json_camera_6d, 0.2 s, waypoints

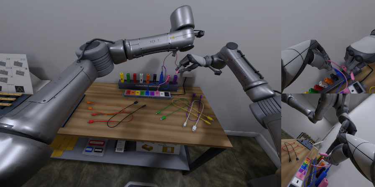R 237 -148 638, -72 42 55, -69 -53 -50, 0, tips 17 40 134, 17 62 135, 7 48 68, -11 46 60. L 193 -233 606, 4 59 81, -16 80 -57, 0, tips 19 -47 122, 20 -57 124, 7 -49 68, -11 -47 60. Base. Head 4 42. Camera 556, 0 -74 -68
{"right": {"position": [0.237, -0.148, 0.638], "rotation": [-0.079, 0.737, -0.671, -0.691, -0.526, -0.496], "gripper": 0.000, "thumb": [0.017, 0.040, 0.134], "index": [0.017, 0.062, 0.135], "middle": [0.007, 0.048, 0.068], "ring": [-0.011, 0.046, 0.060]}, "left": {"position": [0.193, -0.233, 0.606], "rotation": [0.987, 0.106, -0.122, -0.157, 0.804, -0.574], "gripper": 0.000, "thumb": [0.019, -0.047, 0.122], "index": [0.020, -0.057, 0.124], "middle": [0.007, -0.049, 0.068], "ring": [-0.011, -0.047, 0.060]}, "base": [0.000, 0.000, 0.000], "head": [0.074, 0.737]}

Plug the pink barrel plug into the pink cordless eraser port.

{"right": {"position": [0.237, -0.148, 0.638], "rotation": [-0.079, 0.737, -0.671, -0.691, -0.526, -0.496], "gripper": 0.000, "thumb": [0.018, 0.060, 0.127], "index": [0.020, 0.043, 0.127], "middle": [0.007, 0.048, 0.068], "ring": [-0.011, 0.046, 0.061]}, "left": {"position": [0.193, -0.234, 0.606], "rotation": [0.987, 0.106, -0.122, -0.157, 0.804, -0.574], "gripper": 0.000, "thumb": [0.020, -0.057, 0.118], "index": [0.022, -0.046, 0.118], "middle": [0.007, -0.049, 0.068], "ring": [-0.011, -0.047, 0.060]}, "base": [0.000, 0.000, 0.000], "head": [0.073, 0.737]}
